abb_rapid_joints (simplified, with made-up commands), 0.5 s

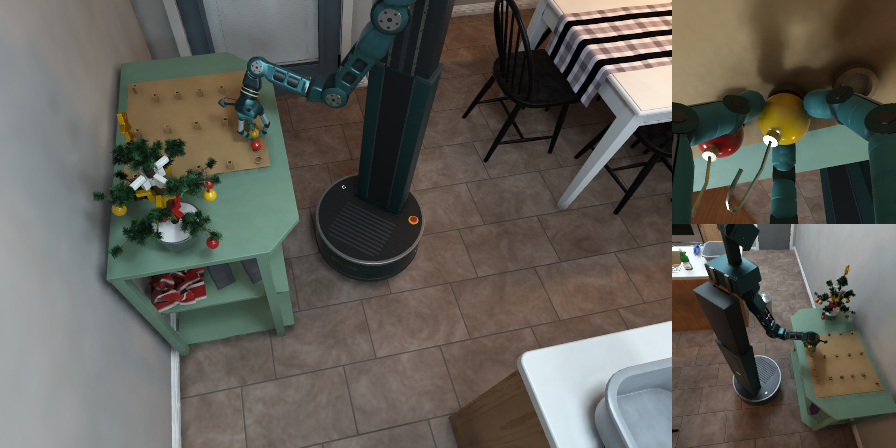R joints 72 19 88 38 -89 122, 282 -387 860, 4 4 -100, -99 13 -3, 34, tips 0 -25 152, 22 12 153, -22 13 152. Torso joints 720. Base. Camera 1129 412 2048, -47 -25 -85, -50 87 2
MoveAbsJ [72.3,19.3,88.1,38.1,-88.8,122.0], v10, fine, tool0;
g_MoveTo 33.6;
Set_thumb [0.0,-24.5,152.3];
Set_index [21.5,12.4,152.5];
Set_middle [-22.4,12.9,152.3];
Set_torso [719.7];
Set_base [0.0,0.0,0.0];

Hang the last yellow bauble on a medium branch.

MoveAbsJ [59.7,16.1,94.5,12.2,-82.7,133.8], v300, fine, tool0;
g_MoveTo 18.5;
Set_thumb [0.0,-18.0,150.1];
Set_index [13.7,7.5,149.6];
Set_middle [-15.6,9.1,149.5];
